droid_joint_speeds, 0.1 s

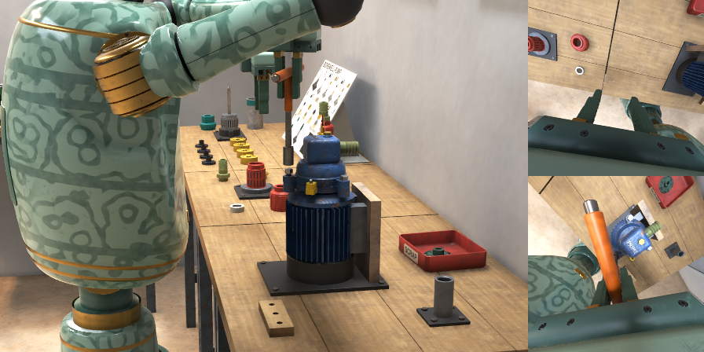R joints 119 15 -84 111 -104 114 -5, 342 -5 357, 0 0 -100, 91 -42 0, 16. L joints 135 78 -116 132 140 -113 90, 344 327 279, 0 -1 -100, -1 -100 1, 49. Torso joints 322. Base. Camera 56 -1556 582, 15 96 -23, 99 -15 -1

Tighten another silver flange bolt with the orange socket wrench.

[0.00, 0.00, 0.00, 0.00, 0.00, 0.00, 0.01, 1.00, 0.00, 0.01, 0.00, 0.01, 0.00, -0.01, 0.00, 0.55, 0.000, 0.000, 0.000, 0.00]
